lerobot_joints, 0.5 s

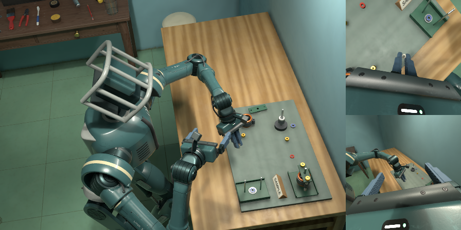R joints 60 28 -14 123 -86 78 -11, 385 -49 432, 22 94 -25, 96 -17 21, 110. L joints 58 56 -61 123 -114 78 23, 444 171 108, 34 -27 -90, -63 -78 0, 10. Torso joints 360. Base. Camera 596 -992 1635, -22 63 -75, 97 23 -10
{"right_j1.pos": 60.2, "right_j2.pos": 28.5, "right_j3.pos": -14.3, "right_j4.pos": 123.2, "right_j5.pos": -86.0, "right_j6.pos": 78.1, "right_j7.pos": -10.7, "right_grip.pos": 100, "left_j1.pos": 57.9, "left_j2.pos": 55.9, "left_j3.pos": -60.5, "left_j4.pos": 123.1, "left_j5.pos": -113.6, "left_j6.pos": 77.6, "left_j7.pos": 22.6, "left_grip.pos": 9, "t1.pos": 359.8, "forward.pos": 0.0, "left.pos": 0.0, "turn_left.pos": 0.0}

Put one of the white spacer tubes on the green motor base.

{"right_j1.pos": 60.4, "right_j2.pos": 28.4, "right_j3.pos": -14.3, "right_j4.pos": 123.1, "right_j5.pos": -85.9, "right_j6.pos": 78.1, "right_j7.pos": -10.6, "right_grip.pos": 100, "left_j1.pos": 66.8, "left_j2.pos": 35.8, "left_j3.pos": -64.6, "left_j4.pos": 107.3, "left_j5.pos": -107.2, "left_j6.pos": 80.2, "left_j7.pos": 4.6, "left_grip.pos": 6, "t1.pos": 358.8, "forward.pos": 0.3, "left.pos": -0.2, "turn_left.pos": 0.0}
